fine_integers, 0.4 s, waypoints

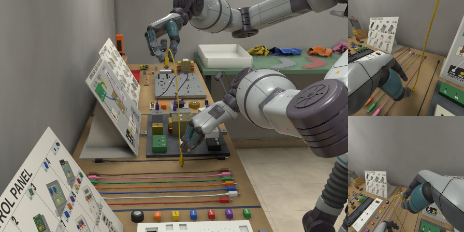R 622 -44 338, -13 70 -71, 98 17 -1, 0, tips 22 45 153, 24 73 156, 9 55 82. L 553 52 83, 38 -30 -88, -64 -77 -1, 12, tips 21 -35 153, 23 -80 155, 8 -55 93. Base. Camera 654 1178 582, -4 -94 -34, -100 5 0
62222,-4366,33830,-15824,-18811,-6487,0,2179,4463,15338,2425,7254,15566,888,5482,8243,55272,5214,8329,27249,-9901,7045,1176,2103,-3530,15333,2316,-8027,15471,811,-5464,9291,0,0,0

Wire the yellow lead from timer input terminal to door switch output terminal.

62196,-4350,33841,-15823,-18812,-6488,0,2256,5136,15152,2518,6614,15382,889,5481,8213,57161,3358,3496,27797,-9306,7078,1165,2091,-3539,15332,2369,-8097,15454,851,-5403,9247,-4,4,-1
